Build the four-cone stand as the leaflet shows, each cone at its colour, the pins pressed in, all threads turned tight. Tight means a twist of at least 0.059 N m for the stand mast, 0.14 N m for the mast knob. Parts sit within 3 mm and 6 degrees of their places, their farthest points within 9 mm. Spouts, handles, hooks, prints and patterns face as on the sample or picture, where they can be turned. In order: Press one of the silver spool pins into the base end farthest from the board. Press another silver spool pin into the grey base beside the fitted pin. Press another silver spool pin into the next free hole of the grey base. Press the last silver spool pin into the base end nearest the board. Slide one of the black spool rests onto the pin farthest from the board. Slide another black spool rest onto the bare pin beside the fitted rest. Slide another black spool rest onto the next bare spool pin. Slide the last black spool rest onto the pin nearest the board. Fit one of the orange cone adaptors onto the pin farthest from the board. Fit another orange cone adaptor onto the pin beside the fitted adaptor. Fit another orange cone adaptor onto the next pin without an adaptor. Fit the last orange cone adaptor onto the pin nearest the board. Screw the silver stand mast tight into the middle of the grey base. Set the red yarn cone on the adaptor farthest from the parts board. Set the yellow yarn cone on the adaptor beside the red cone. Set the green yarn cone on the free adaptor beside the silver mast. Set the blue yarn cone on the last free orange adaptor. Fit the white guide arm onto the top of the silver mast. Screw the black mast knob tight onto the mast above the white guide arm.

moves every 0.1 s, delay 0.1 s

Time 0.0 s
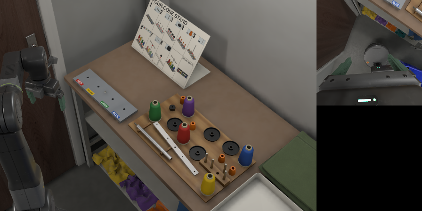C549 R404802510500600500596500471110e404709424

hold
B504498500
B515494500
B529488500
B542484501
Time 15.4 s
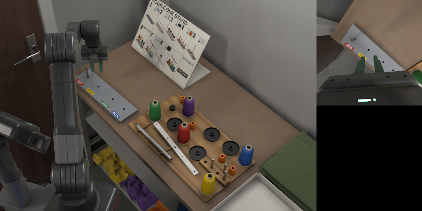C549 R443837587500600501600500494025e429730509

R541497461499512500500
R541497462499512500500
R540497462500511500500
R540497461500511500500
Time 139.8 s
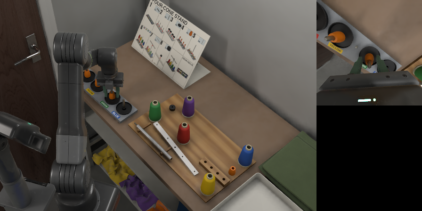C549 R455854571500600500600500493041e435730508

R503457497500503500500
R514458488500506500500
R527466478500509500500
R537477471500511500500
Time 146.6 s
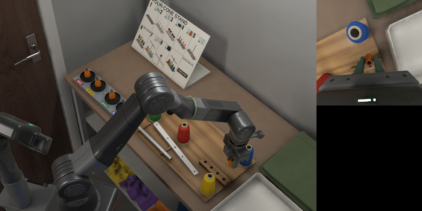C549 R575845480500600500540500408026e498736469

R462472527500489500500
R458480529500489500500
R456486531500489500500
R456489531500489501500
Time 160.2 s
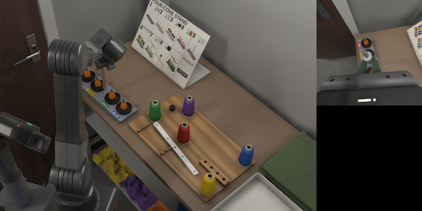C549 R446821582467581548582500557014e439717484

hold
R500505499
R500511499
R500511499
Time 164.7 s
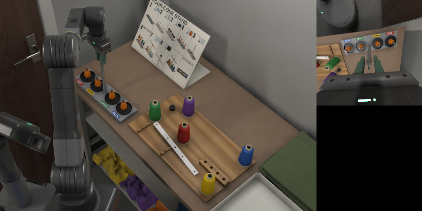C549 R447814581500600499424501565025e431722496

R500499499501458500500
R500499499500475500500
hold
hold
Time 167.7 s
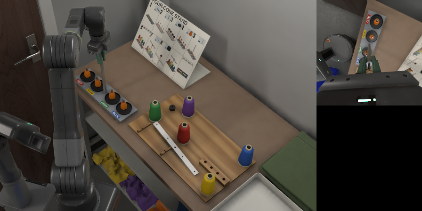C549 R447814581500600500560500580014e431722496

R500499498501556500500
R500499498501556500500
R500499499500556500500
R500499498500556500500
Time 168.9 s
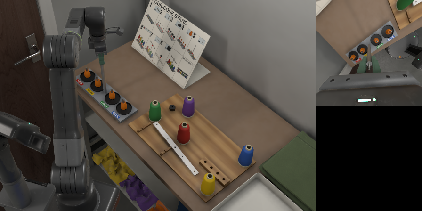C549 R447814581500600500500500400014e431722496

R499499499500556500500
R499499499500556500500
R499499499500555500500
R499499499500551500500
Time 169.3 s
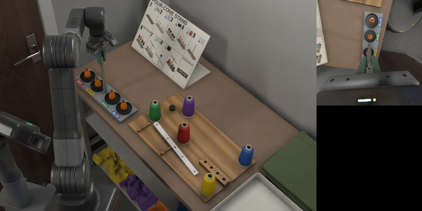C549 R447814581500600500426500433014e431722496

R499499499500543500500
R500499499500526500500
hold
hold
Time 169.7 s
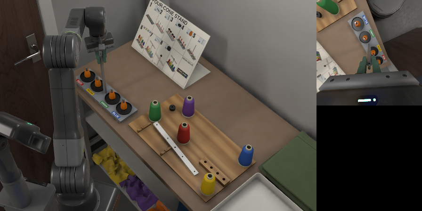C549 R447814581500600500405500468014e431722496

R499499499500500500500
hold
R500499499500500500510
hold
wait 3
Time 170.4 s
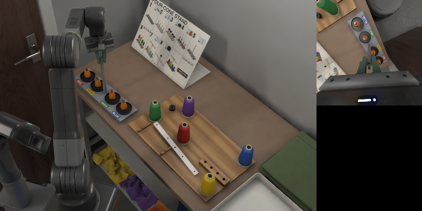C549 R447814581500600500405500468024e431722496

R500499499
hold
R500499499
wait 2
R500499499501482500500
R500499499501463500500
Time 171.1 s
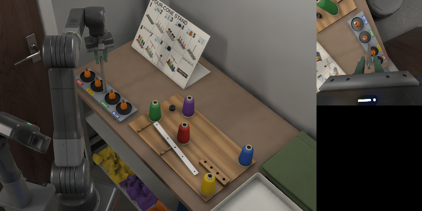C549 R447814581500600500409500459024e431722496

R500499499500452500500
R500500499500447500500
R500500499500445500500
R500499499500444500500
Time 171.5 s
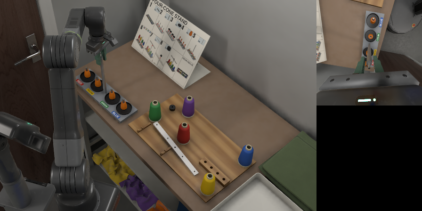C549 R447814581500600500463500407024e431722496

R500499499500444500500
R500499499500444500500
R501499499500444500500
R501499499500444500500
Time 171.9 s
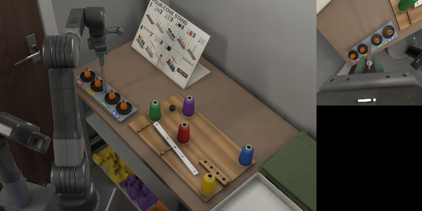C549 R447814581500600500544500410024e431722496

R500500499500444500500
R500499499500444500500
R500499498500444500500
R500499498500444500500
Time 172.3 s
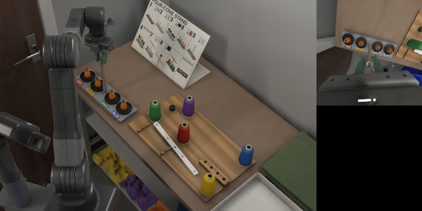C549 R447814581500600500596500472024e431722496

R500499499500444500500
R500499499501444500500
R500500499501445500500
R500499499500445499500
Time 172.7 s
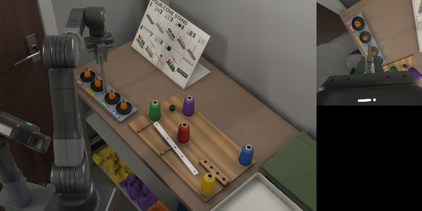C549 R447814581500600500585500552024e431722496

R500499499500444499500
R500500499500444500500
R501500499500444500500
R501499499500444500500
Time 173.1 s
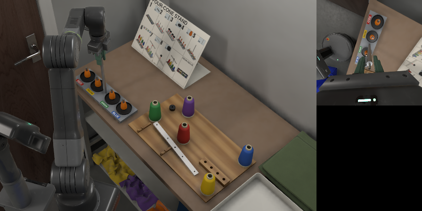C549 R447814581500600500519500598024e431722496

R500499499500444500500
R500499499500444500500
R500499499501444500500
R500499499501445500500
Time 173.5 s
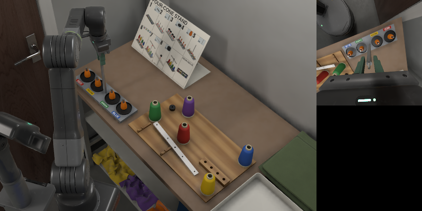C549 R447814581500600500440500580024e431722496

R500499498500449500500
R500500499500457500500
R500500499500474500500
R500499499
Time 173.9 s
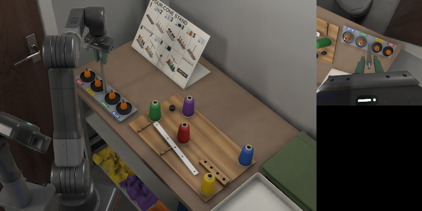C549 R447814581500600500405500531024e431722496

hold
hold
R500499499500500500485
hold
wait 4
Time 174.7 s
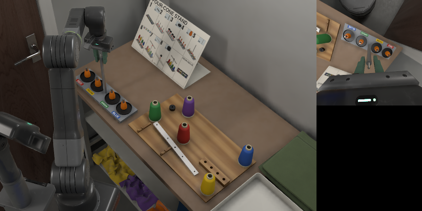C549 R447814581500600500405500530024e431722496

hold
hold
hold
R500500499500500500494
R500500499500500500504
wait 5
R500500499501518500500
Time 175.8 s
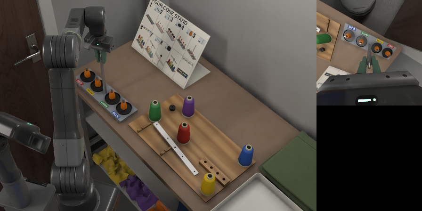C549 R447814581500600499405500530014e431722496

R500500499501537500500
R500500499500548500500
R500500499500553500500
R500499499500556500500
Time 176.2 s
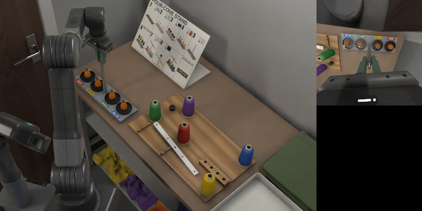C549 R447814581500600500435500576014e431722496

R500499499500556500500
R500499499500556500500
R500499499500556500500
R500499499500556500500
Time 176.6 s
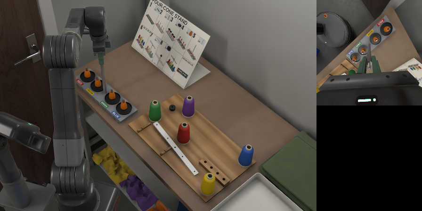C549 R447814581500600500513500599014e431722496

R500499499500556500500
R500499499500556500500
R500499499501555500500
R500499499501555500500
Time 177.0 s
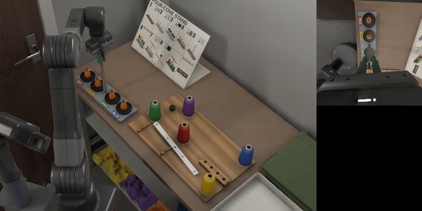C549 R447814581500600500582500557014e431722496

R500499499500556500500
R500499499500556500500
R500499499500556500500
R500499499500556500500
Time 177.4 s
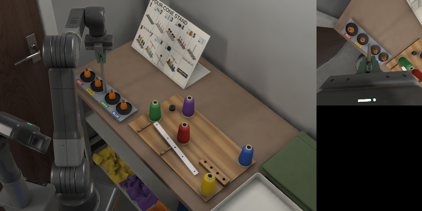C549 R447814581500600500598500479014e431722496

R500499499500556500500
R500499499500556500500
R500499499500556500500
R500499499501556500500
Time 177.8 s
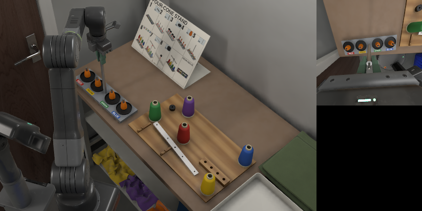C549 R447814581500600500550499413014e431722496

R500499499501556500500
R500499499500556500500
R500499499500556500500
R500499499500556500500
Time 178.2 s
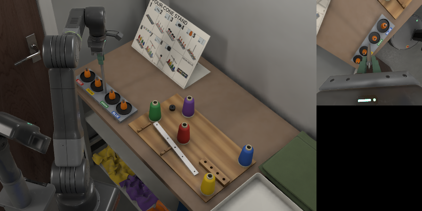C549 R447814581500600500469500405014e431722496

R500499499500555500500
R500499499500551500500
R500499499500543500500
R500499499500526500500
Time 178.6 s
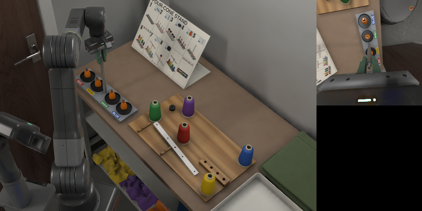C549 R447814581500600500411500454014e431722496

hold
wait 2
R500499499500500500510
hold
hold
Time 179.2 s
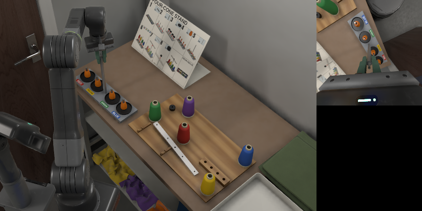C549 R447814581500600500405500468014e431722496

hold
hold
hold
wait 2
R500499499501482500500
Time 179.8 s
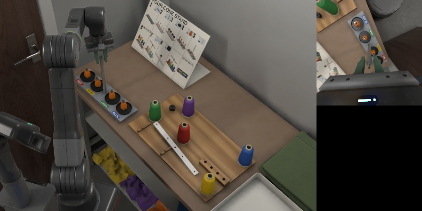C549 R447814581500600499405500468024e431722496

R500499499501463500500
R500499498500452500500
R500499499500447500500
R500499499500445500500
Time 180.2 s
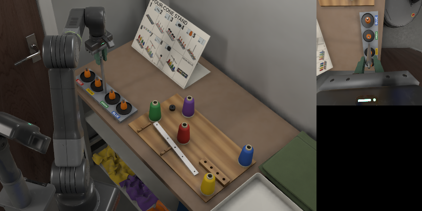C549 R447814581500600500445500417024e431722496

R500500499500444500500
R500500499500444500500
R500499499500444500500
R500499499500444500500
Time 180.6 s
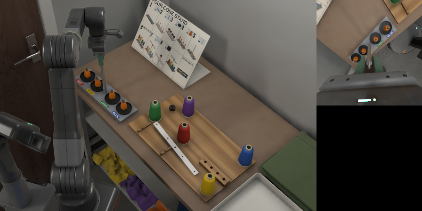C549 R447814581500600500524500403024e431722496

R500499499500444500500
R500500499500444500500
R500500499500444500500
R501499498500444500500
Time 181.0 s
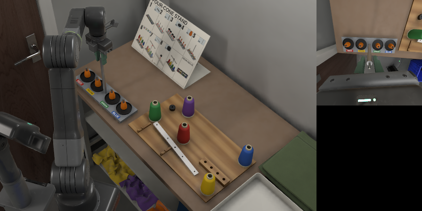C549 R447814581500600500588500453024e431722496

R501499499500444500500
R500499499501444500500
R500500499501444500500
R500499498500445499500
